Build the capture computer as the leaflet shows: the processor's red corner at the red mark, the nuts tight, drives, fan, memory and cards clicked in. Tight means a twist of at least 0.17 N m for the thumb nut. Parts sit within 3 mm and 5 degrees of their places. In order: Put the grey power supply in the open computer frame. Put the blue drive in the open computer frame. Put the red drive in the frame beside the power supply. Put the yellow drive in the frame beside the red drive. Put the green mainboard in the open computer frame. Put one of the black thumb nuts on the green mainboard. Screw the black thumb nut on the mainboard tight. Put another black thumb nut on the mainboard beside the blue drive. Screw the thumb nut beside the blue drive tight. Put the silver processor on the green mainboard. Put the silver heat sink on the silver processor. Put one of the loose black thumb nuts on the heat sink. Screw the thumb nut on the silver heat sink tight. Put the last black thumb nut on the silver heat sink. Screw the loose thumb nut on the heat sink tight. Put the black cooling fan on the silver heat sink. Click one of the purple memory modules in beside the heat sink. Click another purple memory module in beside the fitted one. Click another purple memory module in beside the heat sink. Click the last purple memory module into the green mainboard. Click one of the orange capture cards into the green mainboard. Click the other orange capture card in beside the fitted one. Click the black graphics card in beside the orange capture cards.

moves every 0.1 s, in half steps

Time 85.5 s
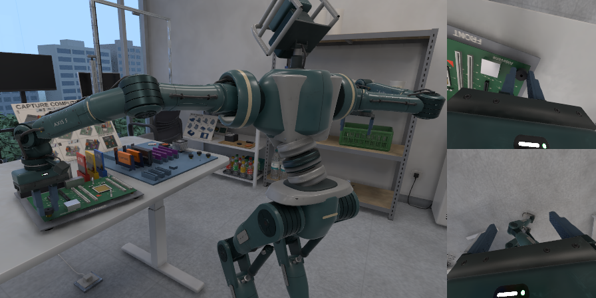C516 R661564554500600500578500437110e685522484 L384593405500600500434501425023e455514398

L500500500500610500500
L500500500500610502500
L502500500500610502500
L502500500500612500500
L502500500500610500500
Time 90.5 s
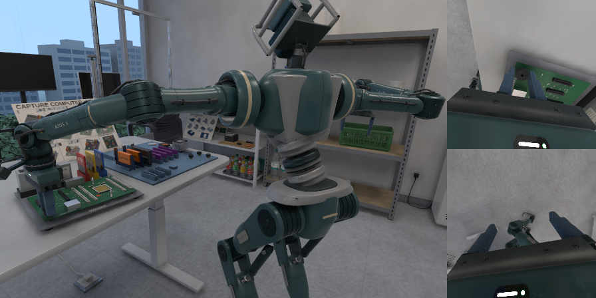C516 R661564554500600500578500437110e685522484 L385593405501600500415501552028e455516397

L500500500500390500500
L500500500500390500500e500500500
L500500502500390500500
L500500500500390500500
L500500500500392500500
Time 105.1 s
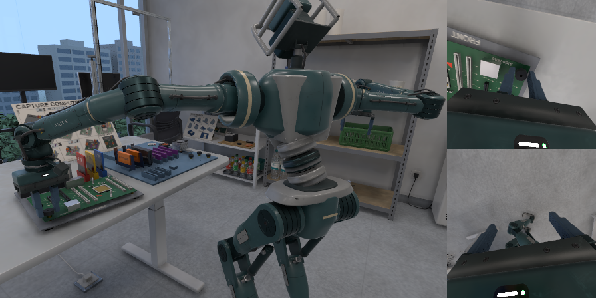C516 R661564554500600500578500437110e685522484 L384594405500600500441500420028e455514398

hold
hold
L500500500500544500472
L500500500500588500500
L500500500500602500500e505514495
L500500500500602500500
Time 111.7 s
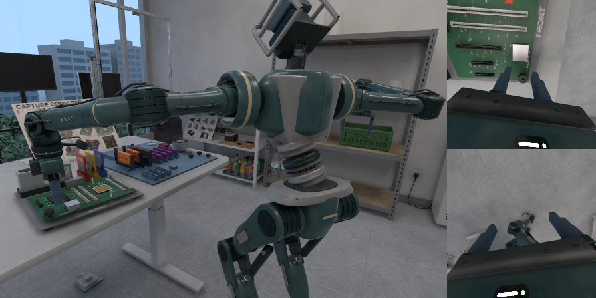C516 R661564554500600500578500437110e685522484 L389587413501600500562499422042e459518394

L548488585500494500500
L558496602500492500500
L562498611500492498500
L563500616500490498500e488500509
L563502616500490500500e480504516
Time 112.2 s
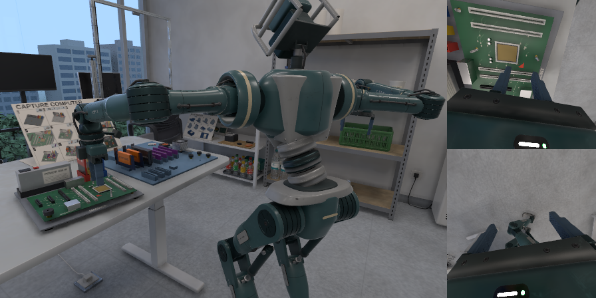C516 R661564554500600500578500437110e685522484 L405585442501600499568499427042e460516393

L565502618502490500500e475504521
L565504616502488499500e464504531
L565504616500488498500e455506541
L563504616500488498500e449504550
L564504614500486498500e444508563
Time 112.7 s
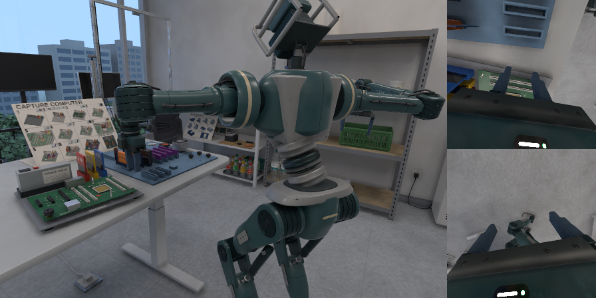C516 R661564554500600500578500437110e685523484 L422586474501600500576499435042e449518403

L562504613500486500500e444510573
L563504616500488500500
L564504614500488498500
L566504614502486499500
L564504614502486500500
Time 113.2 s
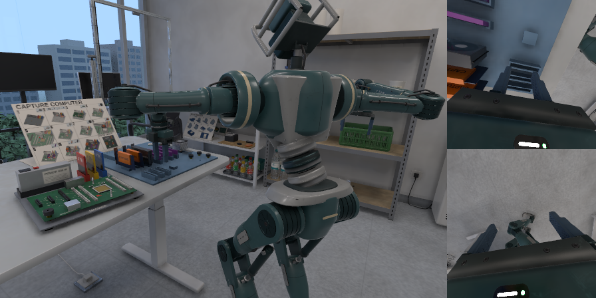C516 R661564554500600500578500437110e685523484 L440587505501600500583499445042e434520428

L563504616500488500500
L563504616500490500500e479504633
L564504612500490500500e493504628
L562502611502490500500e505510627
L562504611502490499500e516512623
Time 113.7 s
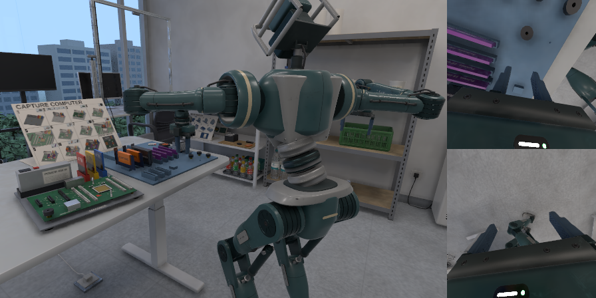C516 R661564554500600500578500437110e685522484 L457589537500600499589499454042e430523464

L556502604502492499500e523506610
L551502590500494500500
L543502578500494500500
L537502568
L529502552502498500500
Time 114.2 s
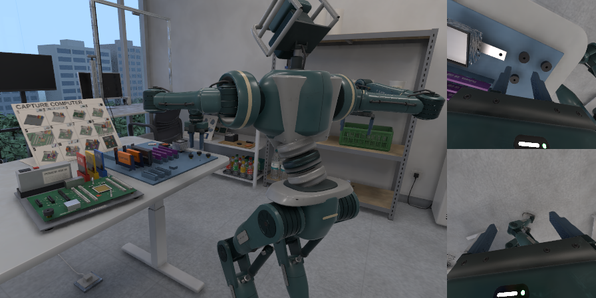C516 R661564554500600500578500437110e685523484 L470589559501600499591499458042e438525490

L521502540502498500500
L511502521
L504500507
hold
hold
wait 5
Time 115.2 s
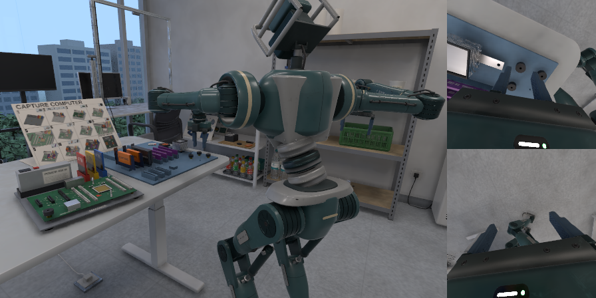C516 R661564554500600500578500437110e685523484 L472589563500600500591500459042e441526495

L496512499
L496526499
L496532499501498502500
L500530500
L500524500500500500500
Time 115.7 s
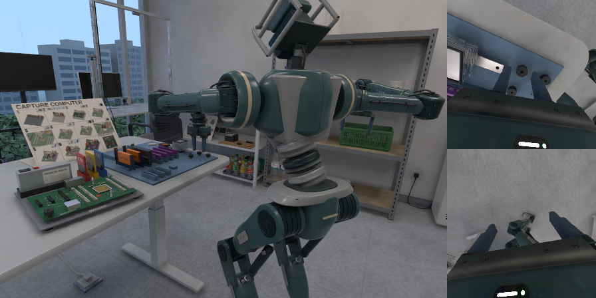C516 R661564554500600500578500437110e685523484 L471595563499600501592501460042e442529495

L500518500
L500510500
hold
hold
L500500500500500500460
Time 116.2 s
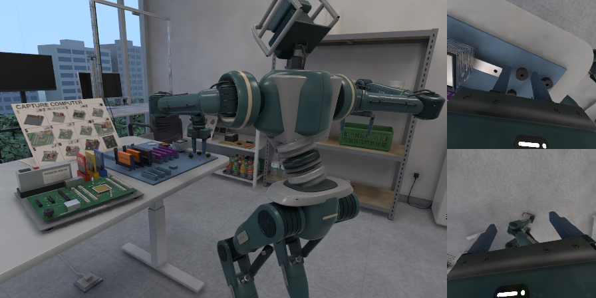C516 R661564554500600500578500437110e685523484 L471598563500600500591501459042e442530495

L500500500500500500460
L500500500500500500460
hold
hold
hold
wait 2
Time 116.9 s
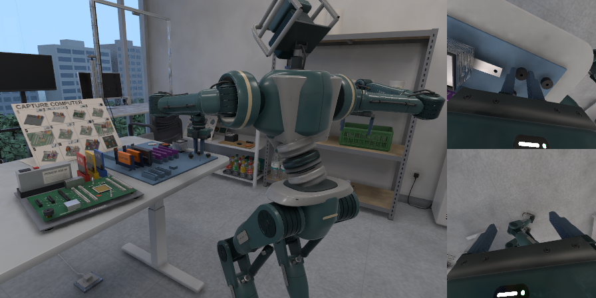C516 R661564554500600500578500437110e685523484 L471598563500600500591501459023e442530495

L500478498
L499456498e495474497
L492444492500498500500e490468489
L484442482500492500500e485470478
L467454464500484500500
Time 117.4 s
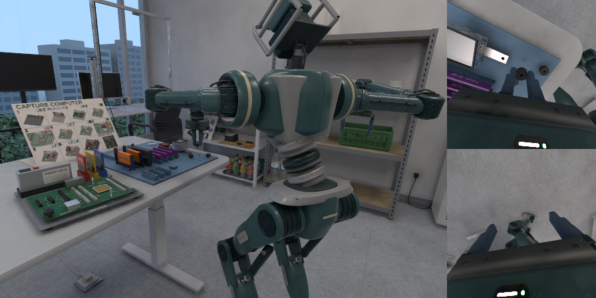C516 R661564554500600500578500437110e685522484 L469585560500600501593501463023e440524492

L449466445500474500500
L432472424500460500500
L419474409498448500500
L414474404498440500500
L414474404500432500500
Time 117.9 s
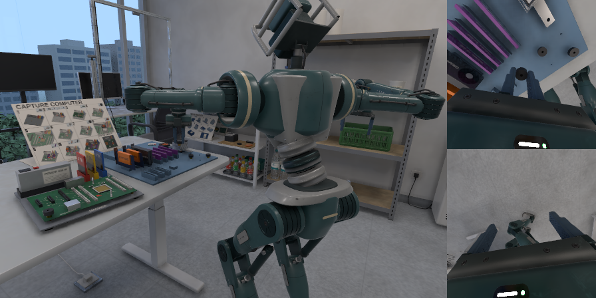C516 R661564554500600500578500437110e685522484 L448578537499600501600501508023e431521467

L414476404498428500500e491486391
L414474404498424500500
L414474404500422500500
L414476404500422500500
L413474406500426500500
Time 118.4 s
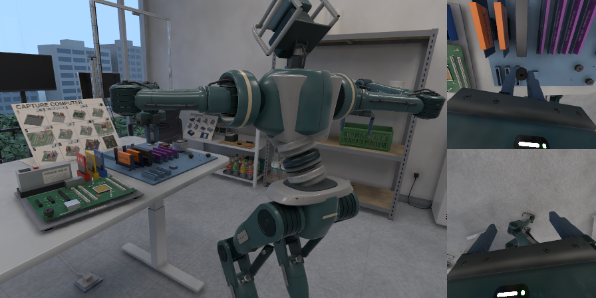C516 R661564554500600500578500437110e685522484 L425571511499600501568500573023e431519438

L413474406498428500500
L414474404498430500500
L414476404500436500500
L420478411500446500500
L429484419498456500500e516506469
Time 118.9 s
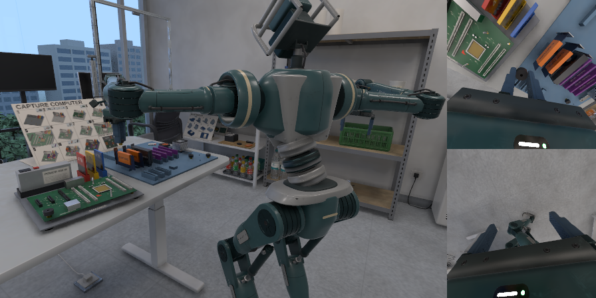C516 R661564554500600500578500437110e685522484 L402564485500600500516499599023e438518421

L448502441498472500500e509506480
L464522461500484502500e506504485
L478548478500492502500e502502490
L490570489500496500500e503502495
L495578495500498500500e500502498
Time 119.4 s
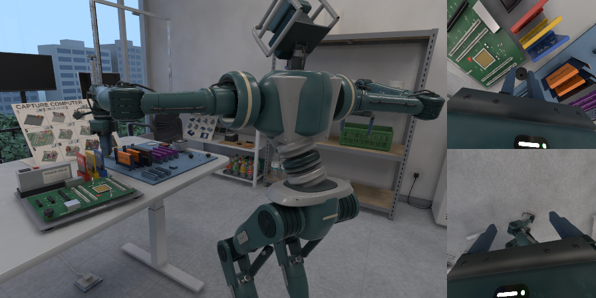C516 R661564554500600500578500437110e685523484 L395576477500600500503500600023e439519417

L497574495
L499562498
L498546500
L500524500
L500508500500498500500
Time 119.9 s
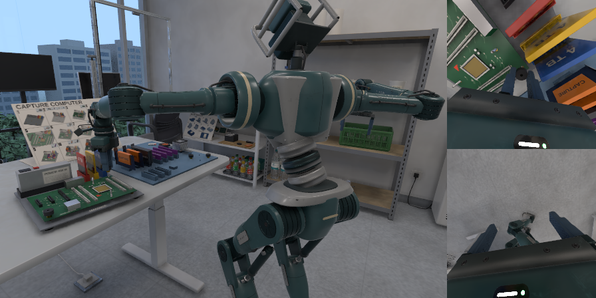C516 R661564554500600500578500437110e685523484 L394588476500600500503500600023e439520418

hold
hold
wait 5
L500502500
L502506500
L502510500502502500500
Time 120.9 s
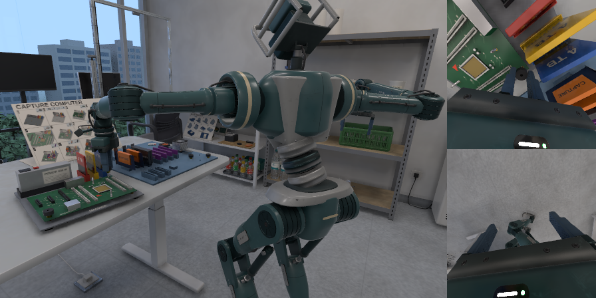C516 R661564554500600500578500437110e685523484 L394589477500600500502500600023e439520418

L500510502
L500510500
L500510500
L500508500
L500508500
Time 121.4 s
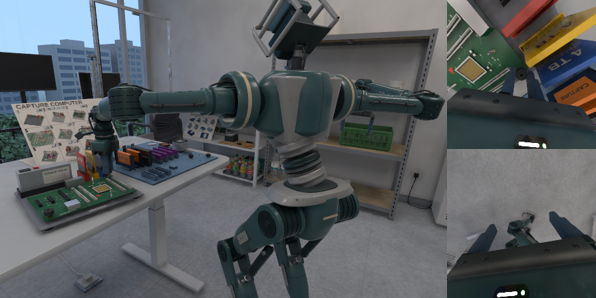C516 R661564554500600500578500437110e685523484 L394592477500600501503499600023e439520418

L500508500
L500506500
L500506500
L500506500
L500506500
hold
L500502500
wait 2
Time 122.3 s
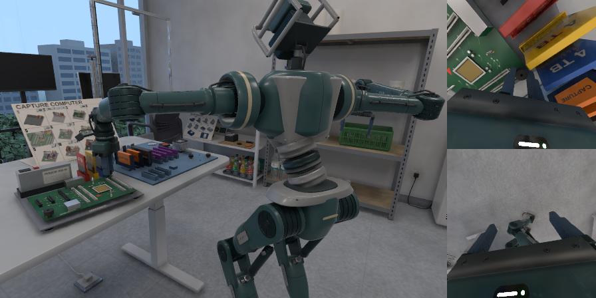C516 R661564554500600500578500437110e685523484 L394593477500600501503499600023e439520419

hold
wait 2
L500502500498546500500
L500504500498592500500
L500504500500610500500
L500504500500610500500
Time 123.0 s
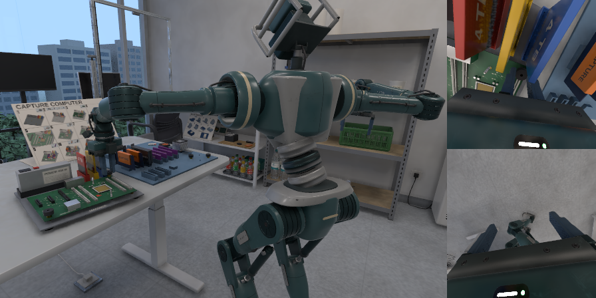C516 R661564554500600500578500437110e685523484 L394593477500600500563500578023e438520419

L500504500500612500500
L500504500500612500500
L498504500500610500500
L498504500500612502500
L498504500500610502500
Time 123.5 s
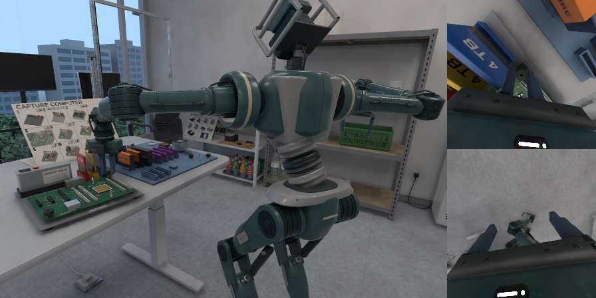C516 R661564554500600500578500437110e685523484 L394593477500600500599500484023e438519419

L498504500500610500500
L498504500500610500500
L498504500502612500500
L498504500502610500500
L498504500501612502500
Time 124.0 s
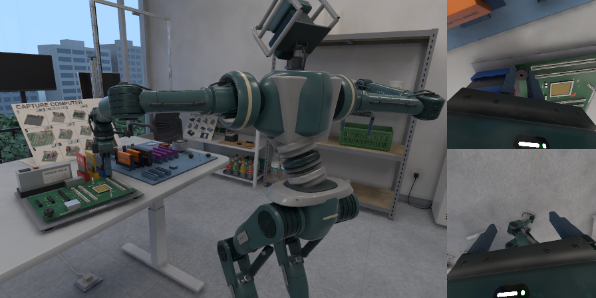C516 R661564554500600500578500437110e685523484 L394593477501600500536499407023e438519420

L498504500501610502500
L498502500500612500500
Re498500500 L498502500500612500500e500508498
L498502500502602500500
L498502500502564500500
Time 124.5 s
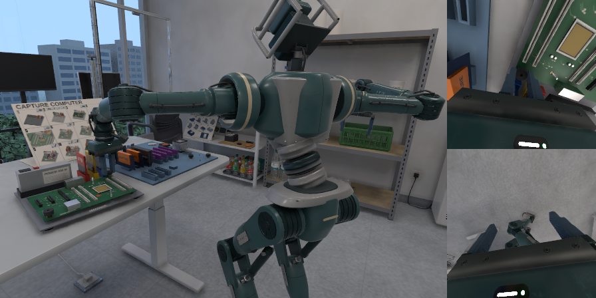C516 R661564554500600500578500437110e685523484 L394593477501600500442500418023e438520419

hold
L500502500500504500500
hold
L498502500500492500510
L498502500500450500505
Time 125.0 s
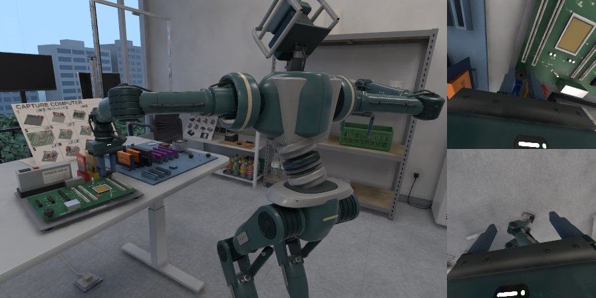C516 R661564554500600500578500437110e685523484 L394593477500600500444500417032e438520419

L500500500500406500500
L502498500500388500500
L500500500500386500500
L500500500500386500500
L500500500500384500500
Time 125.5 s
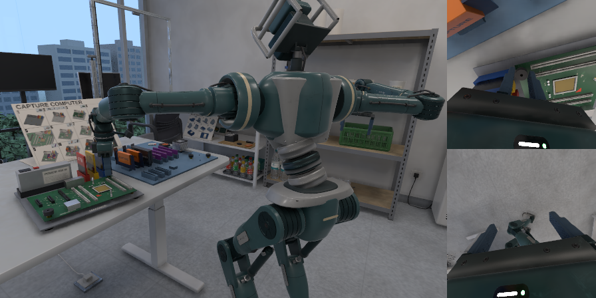C516 R661564554500600500578500437110e685523484 L394593477500600500545500410028e438519419

L500500500500384500500
L500500500500384500500
L500500500500384498500
L500500500500386498500
L500500500498384500500
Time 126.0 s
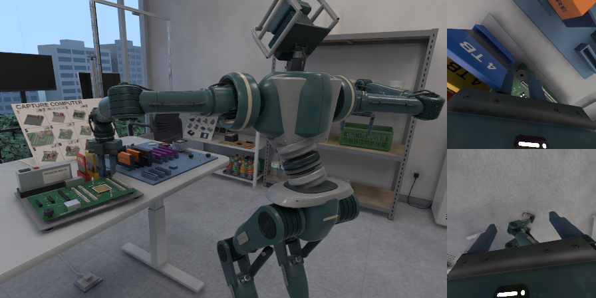C516 R661564554500600500578500437110e685523484 L394593477500600500600500499028e438519419

L500500500498384500500
L500500500500386500500
L500500500500386500500
L500500500500384500500
L500500500500384498500e500506498
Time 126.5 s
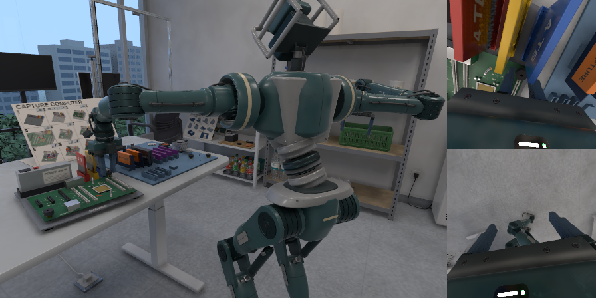C516 R661564554500600500578500437110e685523484 L394593477500600499556501583028e438519419

L500500500500386500500
L500500500500384500500
L500500500500384500500
L500500500500384500500
L500500500500386500500
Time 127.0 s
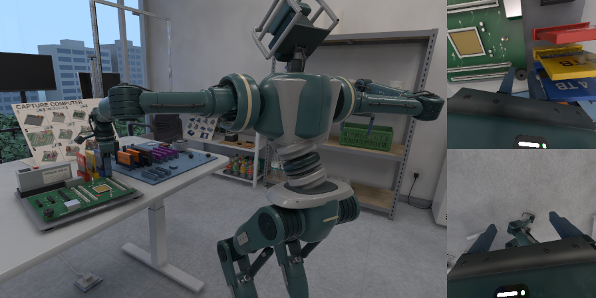C516 R661564554500600500578500437110e685524484 L394593477500600499443501582028e438519419

L500500500500386500500
L500500500500386500500
L500500500500386500500
L500500500500384500500
L500500500500392500500
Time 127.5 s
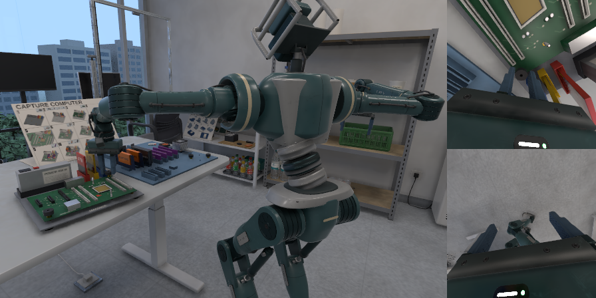C516 R661564554500600500578500437110e685524484 L394593477500600500401500488028e438519419

L500500500500432500500
L500500500500476500500
hold
hold
L500500500500550500472
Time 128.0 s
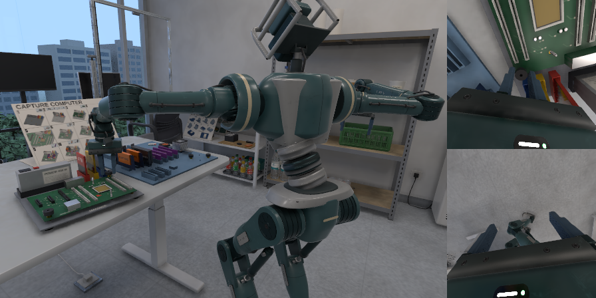C516 R661564554500600500578500437110e685524484 L394593477500600500404500474027e438519419

L500500500500598500500
L500500500500612500500
L500500500502616500500
L500500500502616500500
L500500500500616500500
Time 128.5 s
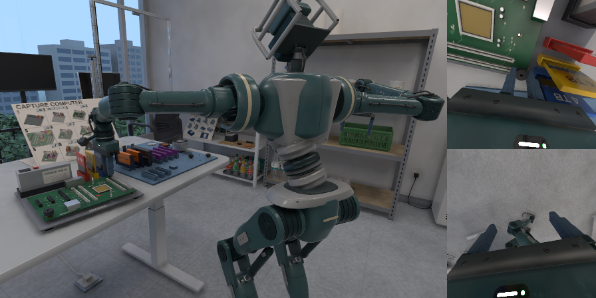C516 R661564554500600500578500437110e685524484 L394593477500600500431500572022e438519419

L500500500500614500500
L500500500500614500500
L500500500500614502500
L500500500502614500500
L500500500502616500500
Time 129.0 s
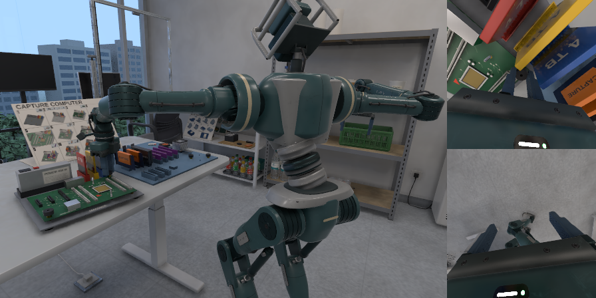C516 R661564554500600500578500437110e685524484 L394593477500600500532500595022e438519420

L500500500500618500500
L500500500500616500500
L500500500502616500500
L500500500502616500500
L500502500500616500500
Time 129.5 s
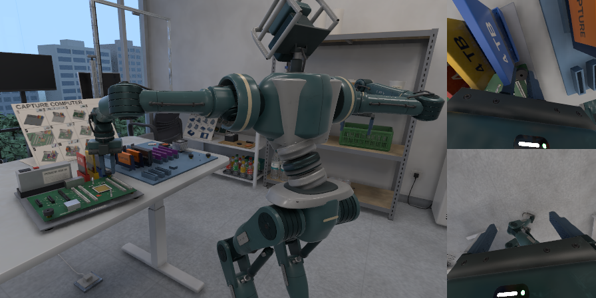C516 R661564554500600500578500437110e685524484 L394593477500600500599500515022e438518420

L500500500500616500500
L500500500502614500500
L500500500502616500500e501506496
L498500500502616500500
L498500500500616502500
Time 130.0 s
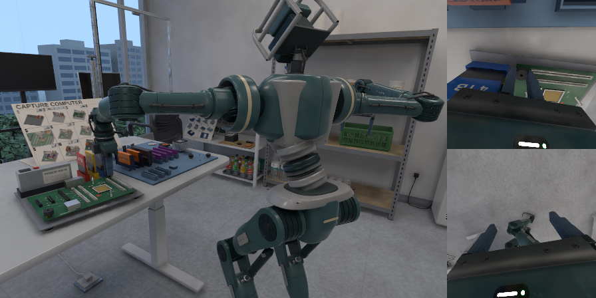C516 R661564554500600500578500437110e685525484 L394593477501600500567499426022e438519420

L498500500501616502500
L498500500502618500500
L498500500502616500500
L498500500502614500500
L498500500501606502500
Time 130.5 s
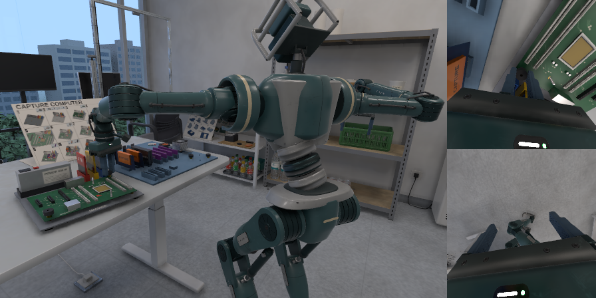C516 R661564554500600500578500437110e685525485 L394593477501600499455500411022e438519420

L498500500502566500500
L498500500502522500500
hold
L498500500500500500500
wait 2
L498500500500450500510
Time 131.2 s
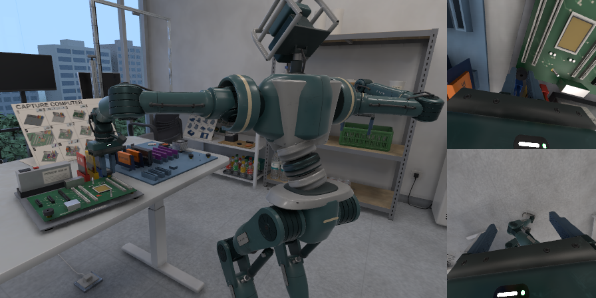C516 R661564554500600500578500437110e685525485 L394593477500600500439500421022e438519420

L498500500500402500506
L500502500500386500500
L502500500500384500500
L502500500500386500500
L500500500500384500500
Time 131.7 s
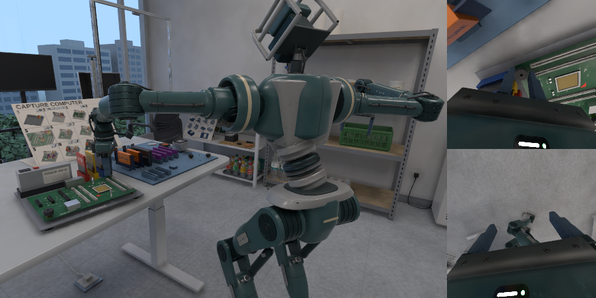C516 R661564554500600500578500437110e685525485 L394593477500600500535500406028e438518419

L500500500500384498500
L500500500500386498500
L500500500498386500500
L500500500498386500500
L500500500500384500500
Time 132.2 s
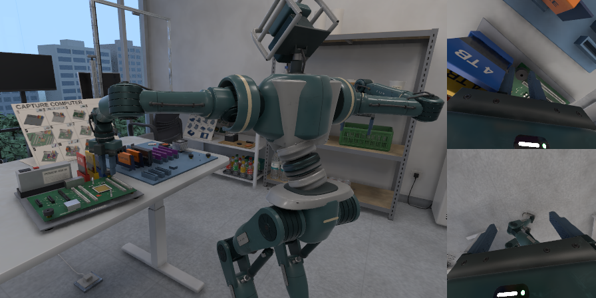C516 R661564554500600500578500437110e685525484 L394593477500600499599500488028e438518420

L500500500500384500500
L500500500500384500500
L500500500500384500500
L500500500500384498500
L500500500500386498500
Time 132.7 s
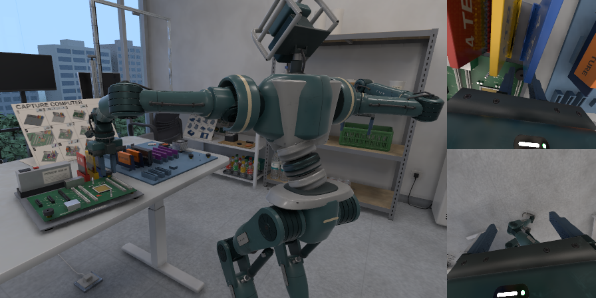C516 R661564554500600500578500437110e685525484 L394593477500600500556500583028e438518420

L500500500500384500500
L500500500500386500500
L500500500500384500500
L500500500500384500500e499506498
L500500500500386500500
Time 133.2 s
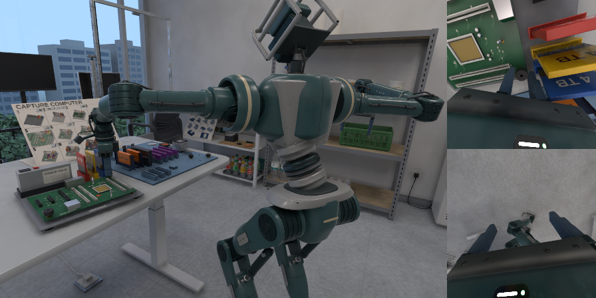C516 R661564554500600500578500437110e685525484 L394593477500600500453500588028e438518420

L500500502500384500500
L500500500500384500500
L500500500500384500500
L500500500500384500500
L500500500500392498500
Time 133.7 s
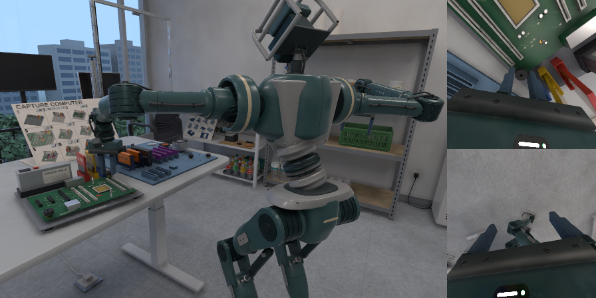C516 R661564554500600500578500437110e685525485 L394593477500600500400500498028e438518420

L500500500500434500500
L500500500500478500500
hold
L500500500500500500500
hold
hold
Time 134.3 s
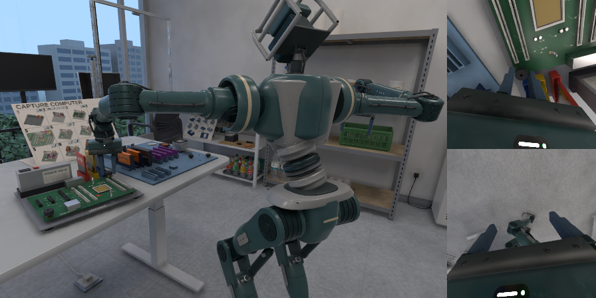C516 R661564554500600500578500437110e685525485 L394593477500600500405500468028e438518420

L500500500500550500472
L500500500500598500500
L500500500500614500500
L500500500500614500500
L500500500502616500500
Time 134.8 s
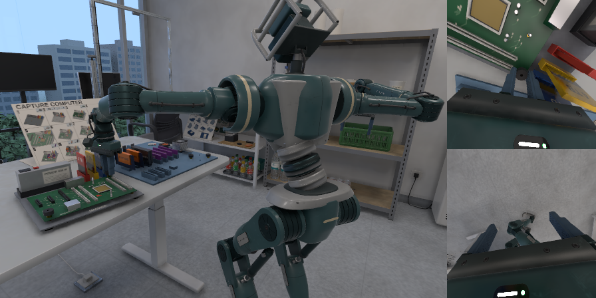C516 R661564554500600500578500437110e685525485 L394593477501600499416501555022e438518420

L498500500502616500500
L498500500501616502500
L498500500501614502500
L498500500502616500500
L498500500500616500500
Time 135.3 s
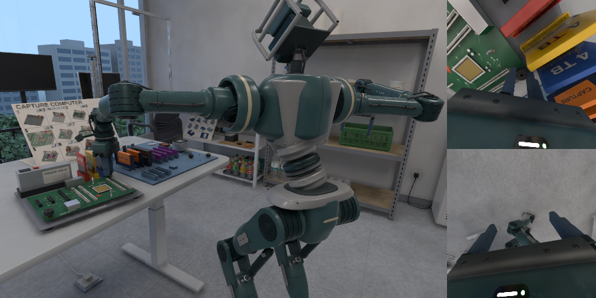C516 R661564554500600500578500437110e685525485 L394593477501600500511500599022e438518420

L498500500502614500500
L498500500502614500500
L498500500501616502500
L498500500502616500500e501506496
L500500500500616500500
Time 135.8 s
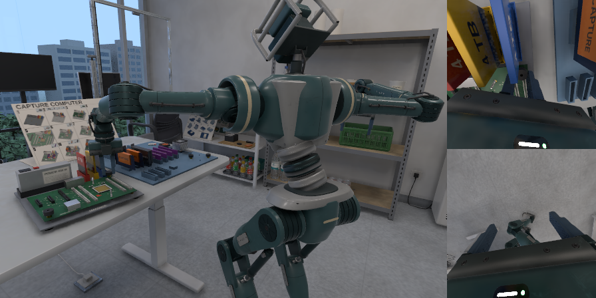C516 R661564554500600500578500437110e685525485 L394593477500600500593500537022e438518420

L500500500500616500500
L500500500502616500500
L500500500502616500500
L500500500501618502500
L500500500501618502500
